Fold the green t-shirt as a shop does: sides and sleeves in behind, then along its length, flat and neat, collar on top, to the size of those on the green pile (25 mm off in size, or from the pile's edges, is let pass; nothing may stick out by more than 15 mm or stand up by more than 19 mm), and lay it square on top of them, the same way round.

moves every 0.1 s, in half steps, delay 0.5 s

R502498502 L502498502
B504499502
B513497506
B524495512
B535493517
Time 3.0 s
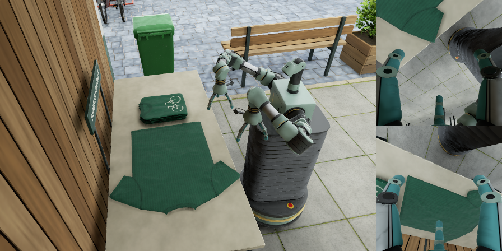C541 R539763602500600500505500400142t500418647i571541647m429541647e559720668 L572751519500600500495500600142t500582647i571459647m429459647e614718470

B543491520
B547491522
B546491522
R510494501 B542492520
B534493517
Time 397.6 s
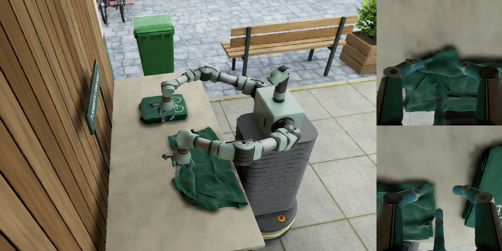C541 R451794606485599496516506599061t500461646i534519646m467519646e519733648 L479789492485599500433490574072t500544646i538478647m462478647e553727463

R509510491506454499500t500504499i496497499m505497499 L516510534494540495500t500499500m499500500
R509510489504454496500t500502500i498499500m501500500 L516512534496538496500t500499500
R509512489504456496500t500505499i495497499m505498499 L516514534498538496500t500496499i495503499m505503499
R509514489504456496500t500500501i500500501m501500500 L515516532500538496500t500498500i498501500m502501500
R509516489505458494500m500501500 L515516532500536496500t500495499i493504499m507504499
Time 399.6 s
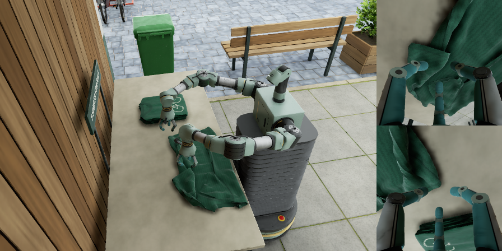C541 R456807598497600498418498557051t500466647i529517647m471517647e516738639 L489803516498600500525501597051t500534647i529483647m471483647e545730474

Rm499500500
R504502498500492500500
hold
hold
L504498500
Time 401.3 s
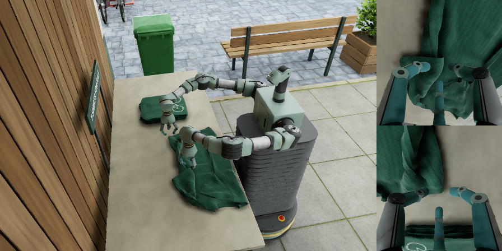C541 R457813596500600500406500534048t500468647i528516647m472516647e515742635 L491810521500600499549501587042t500530646i525486646m475486646e543734476

R504526500500496498500 L505530494498524502500
R504524500500496500500 L505530494498524502500t500501500m501500499
R506524499500496500500 L507530495498522502500t500499500i499500501m501500500
R506524499500496500500 L507528495498522502500m501500500
R506522501500496500500 L505526494500520502500t500499500
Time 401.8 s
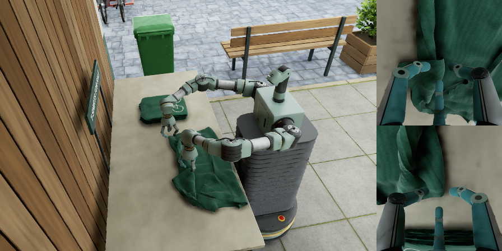C541 R457818596501600500405501531048t500468647i528516647m472516647e515745635 L491815520498600498561502579043t500530646i525486646m474486646e542736476

R504518500500496500500 L504524496500518502500i499501500m501501500
R504516500 L504520496500516502500
R504514498498496500500 L504516498498514502500t500499500
L504510498
hold
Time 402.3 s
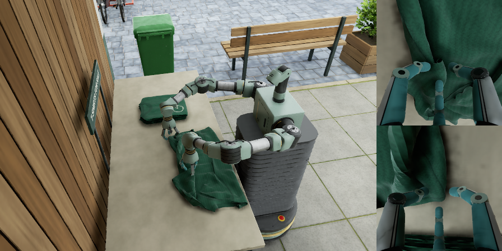C541 R458823596502600500404501529048t500468647i528516647m472516647e514748635 L492822519497600497573504569042t500529647i525485647m475485647e542740475

R504500500500500500500i500501500 L502502498500502500500
Ri499500500 L502500498i499501500m501500500
Rt500504499i495497499m506497499 Lt500495499i493504498m506503498
Rt500510497i488493496m512493496 Lt500491497i488507495m511506496
Rt500515495i482490493m518490493 Lt500489496i486508494m514508494
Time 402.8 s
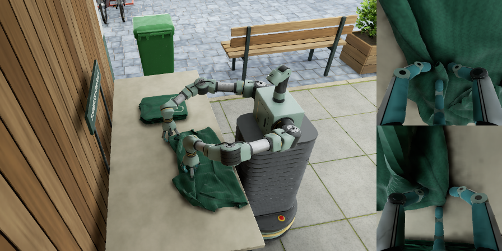C541 R458827596502600499404502526048t500468647i528516646m472516646e514750634 L492826518496600497579505560039t500528647i524486647m476486647e542742474

Rt500516494i481489491m519490491 Lt500491497i489506495m512507495
Rt500512496i486492494m514492494 Li494503498m506504498
Rt500505500i495497499m505497499
Rt500499503i501501503m499501503 Lt500500501i500500502m500500502
Ri502502503m498502503 L500498500t500499501i499500501m501500501
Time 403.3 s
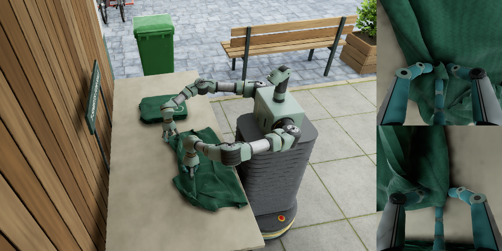C541 R458827596502600499404502526039t500472646i523513645m477513645e514750634 L492826518496600497580506560029t500523645i519489645m481489645e542742474

Rt500497502i504503503m496503503 Lt500498500i497501500m503501500
Rt500494503i507504504m493505504 L500498500t500498500i499501500m501501500
Rt500492503i510505504m491506504 Lt500500501i501500501m499499501
Ri508504503 Lt500501502i502499502m498499502
Rt500495501 Lt500502501i503498502m498498502
